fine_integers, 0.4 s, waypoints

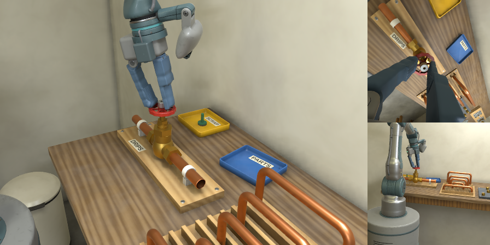R 469 -52 156, 15 -17 -97, 61 -76 23, 26. Camera 164 -661 458, 44 77 -46, 87 -49 0
46918,-5187,15613,27578,9795,1312,2623

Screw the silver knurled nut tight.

47350,-4568,15857,22315,19608,2515,2622
